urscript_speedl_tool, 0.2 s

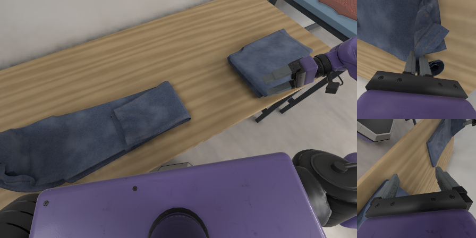R 322 425 318, -81 58 -10, -58 -81 -7, 94. L -571 418 95, 27 95 14, -85 30 -43, 12. Base. Head -9 66. Camera 1347, 0 91 41, 100 0 0

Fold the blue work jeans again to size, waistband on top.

speedl(in_tool([-0.015, 0.010, 0.013, 0.00, 0.05, -0.04]), a=5) # right
rq_move(0) # right
speedl(in_tool([0.032, 0.028, -0.013, 0.00, -0.03, -0.08]), a=5) # left
rq_move(237) # left
set_base([0.000, 0.000, -0.04])
set_head([0.00, 0.00])
